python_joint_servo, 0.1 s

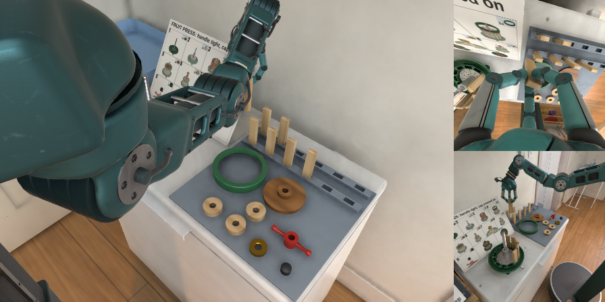R joints -38 60 55 28 -84 132, 548 419 251, 9 1 -100, -1 -100 -1, 10, tips 0 -12 151, 12 7 152, -12 7 151. Torso joints 759. Base. Camera 79 -269 789, 36 61 -71, 87 -50 1
arm.servo_j([-0.659, 1.047, 0.957, 0.486, -1.474, 2.298])
arm.gripper.move(0.010)
arm.move_thumb(0.000, -0.012, 0.151)
arm.move_index(0.012, 0.007, 0.152)
arm.move_middle(-0.012, 0.007, 0.151)
torso.move(0.759)
base.move(0.000, 0.000, 0.000)

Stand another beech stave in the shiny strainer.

arm.servo_j([-0.764, 1.029, 0.941, 0.422, -1.372, 2.411])
arm.gripper.move(0.000)
arm.move_thumb(0.000, -0.007, 0.148)
arm.move_index(0.002, 0.002, 0.147)
arm.move_middle(-0.003, 0.002, 0.146)
